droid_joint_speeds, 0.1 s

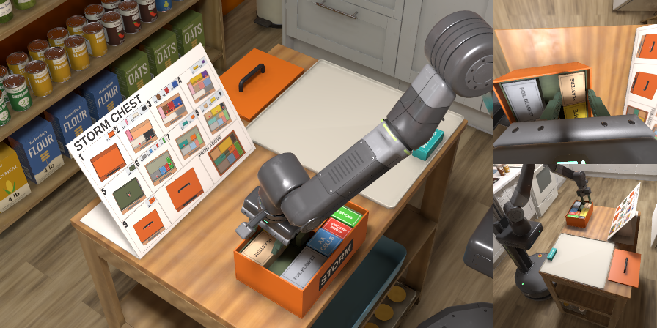R joints -54 47 80 -18 48 -24, 488 403 119, 25 -4 -97, 97 0 25, 51. Torso joints 506. Camera -40 1092 1215, 44 -54 -71, -80 -60 -4

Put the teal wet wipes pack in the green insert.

[0.05, -0.27, 0.19, 0.02, 0.07, -0.08, 0.59, 0.000]
